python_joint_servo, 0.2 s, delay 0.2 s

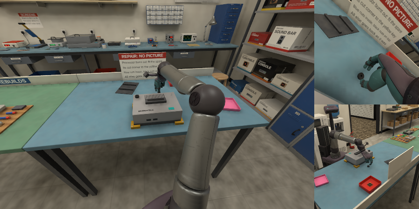R joints 40 36 37 64 -26 49 10, 681 -183 910, 0 1 -100, 97 -24 0, 36, tips 15 21 124, 24 72 125, 6 73 125, -10 41 66, -22 39 59. Torso joints 442. Base. Head -24 37. Camera 22 117 1342, 73 -32 -61, -41 -91 0
arm.servo_j([0.693, 0.628, 0.653, 1.117, -0.461, 0.863, 0.169])
arm.gripper.move(0.036)
arm.move_thumb(0.015, 0.021, 0.124)
arm.move_index(0.024, 0.072, 0.125)
arm.move_middle(0.006, 0.073, 0.125)
arm.move_ring(-0.010, 0.041, 0.066)
arm.move_little(-0.022, 0.039, 0.059)
torso.move(0.442)
base.move(0.000, 0.000, 0.000)
head.move(-0.419, 0.649)

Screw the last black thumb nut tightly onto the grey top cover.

arm.servo_j([0.691, 0.631, 0.645, 1.125, -0.466, 0.847, 0.175])
arm.move_index(0.024, 0.073, 0.125)
arm.move_ring(-0.010, 0.041, 0.065)
arm.move_little(-0.022, 0.040, 0.059)
